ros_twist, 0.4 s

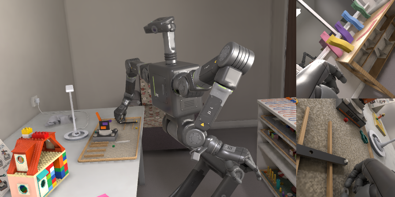R 112 -691 3, 12 -17 -98, 82 57 0, 4, tips 18 33 106, 18 59 108, 7 44 71, -10 41 63, -21 40 57. L 46 622 170, -37 25 -89, 52 -74 -42, 35, tips 15 -12 124, 15 -81 125, 7 -44 74, -10 -41 66, -22 -39 60. Base. Camera 665 1324 696, -35 -90 -24, -92 38 -7

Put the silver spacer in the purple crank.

right_twist: {linear: {x: 0.000, y: 0.000, z: 0.023}, angular: {x: 0.00, y: 0.00, z: 0.00}}
right_gripper: {position: 0.000}
right_thumb: {thumb_x: 0.000, thumb_y: 0.000, thumb_z: 0.000}
right_index: {index_x: 0.000, index_y: 0.000, index_z: 0.000}
right_middle: {middle_x: 0.000, middle_y: 0.000, middle_z: -0.010}
right_ring: {ring_x: 0.000, ring_y: 0.000, ring_z: -0.007}
right_little: {little_x: -0.002, little_y: 0.002, little_z: -0.005}
left_twist: {linear: {x: 0.000, y: 0.000, z: 0.000}, angular: {x: 0.00, y: 0.00, z: 0.00}}
left_gripper: {position: 0.035}
left_thumb: {thumb_x: 0.000, thumb_y: 0.000, thumb_z: 0.000}
left_index: {index_x: 0.000, index_y: 0.000, index_z: 0.000}
left_middle: {middle_x: 0.000, middle_y: 0.000, middle_z: 0.000}
left_ring: {ring_x: 0.000, ring_y: 0.000, ring_z: 0.000}
left_little: {little_x: 0.000, little_y: 0.000, little_z: 0.000}
cmd_vel: {linear: {x: 0.000, y: 0.000}, angular: {z: 0.000}}
